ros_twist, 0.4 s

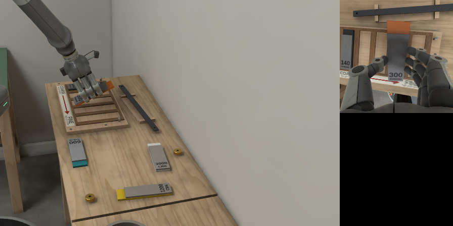R 428 326 110, 31 28 -91, 44 -89 -12, 44, tips 0 -33 175, 30 34 178, 0 34 178, -30 34 178. Base. Camera 871 -1307 911, -6 88 -47, 100 9 4

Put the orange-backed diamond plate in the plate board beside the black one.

twist: {linear: {x: -0.074, y: 0.196, z: -0.014}, angular: {x: -0.38, y: 0.64, z: -0.01}}
gripper: {position: 0.029}
thumb: {thumb_x: 0.000, thumb_y: 0.000, thumb_z: 0.000}
index: {index_x: 0.000, index_y: 0.000, index_z: 0.000}
middle: {middle_x: 0.000, middle_y: 0.000, middle_z: 0.000}
ring: {ring_x: 0.000, ring_y: 0.000, ring_z: 0.000}
cmd_vel: {linear: {x: 0.000, y: 0.000}, angular: {z: 0.000}}
